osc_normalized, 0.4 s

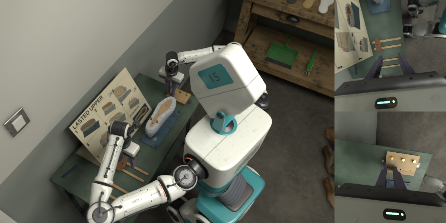R 527 -197 42, 0 0 -100, -96 -26 0, 21. L 320 293 167, 0 -1 -100, -97 -25 0, 56. Base. Camera -216 607 1359, 41 -43 -81, -71 -70 1

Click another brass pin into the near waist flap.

[0.002, -0.003, -0.020, 0.003, 0.006, -0.007, 0.67, 0.000, 0.000, 0.000, 0.000, 0.000, 0.000, 0.13, 0.000, 0.000, 0.000]
